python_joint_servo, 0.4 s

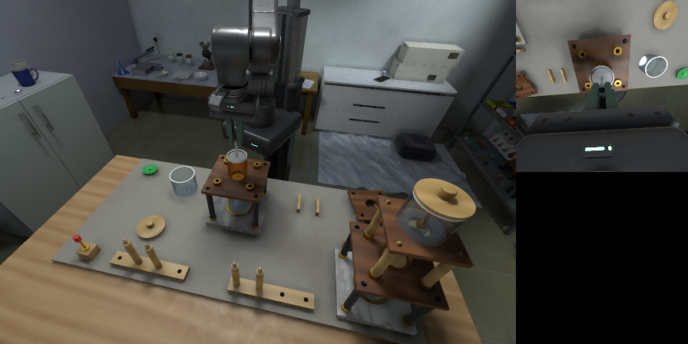R joints -35 21 92 0 67 12, 442 187 298, 0 0 -100, 39 -92 0, 10. Torso joints 473. Base. Camera 837 521 655, -62 -41 -67, -57 82 2
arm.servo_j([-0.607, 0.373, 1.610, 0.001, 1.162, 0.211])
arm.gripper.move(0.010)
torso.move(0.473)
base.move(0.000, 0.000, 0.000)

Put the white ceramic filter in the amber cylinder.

arm.servo_j([-0.608, 0.436, 1.670, 0.001, 1.037, 0.212])
arm.gripper.move(0.000)
